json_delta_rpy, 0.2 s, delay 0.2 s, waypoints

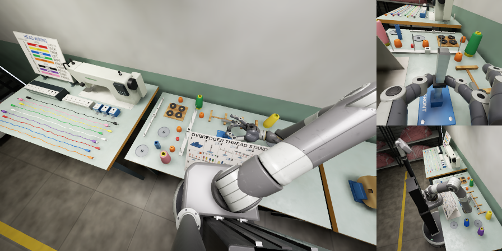R 426 -76 843, 33 85 -42, 94 -34 5, 19, tips 0 -23 175, 30 95 176, 0 19 177, -30 95 176. Base. Camera 8 163 1568, 51 4 -86, 9 -100 0

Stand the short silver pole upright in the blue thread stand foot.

{"arm": {"position": {"x": 0.0, "y": 0.0, "z": -38.0}, "rotation": {"roll": -0.1, "pitch": 0.0, "yaw": 0.0}, "grip": 0.03, "thumb": {"thumb_x": 0.0, "thumb_y": 23.8, "thumb_z": -10.9}, "index": {"index_x": 0.0, "index_y": 0.1, "index_z": -0.1}, "middle": {"middle_x": 0.0, "middle_y": -35.3, "middle_z": -18.5}, "ring": {"ring_x": 0.0, "ring_y": 0.1, "ring_z": -0.1}}, "base": {"forward": -0.1, "left": 0.0, "turn_left": 0.0}}
